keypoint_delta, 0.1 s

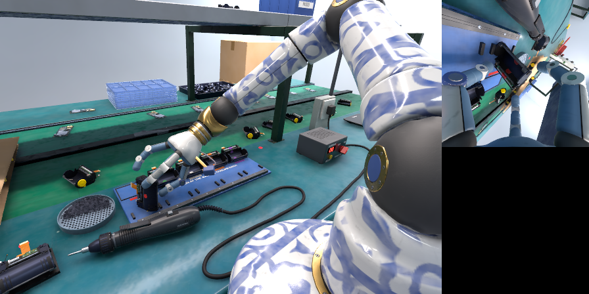R -160 325 471, -70 56 -45, -51 -83 -24, 84, tips 0 -50 147, 43 25 147, -44 25 147. Base. Camera 399, 1 44 90, 100 -3 0

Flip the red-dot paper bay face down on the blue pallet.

R492460486531524528496539525t500499500i501500500m499501500 B500500500
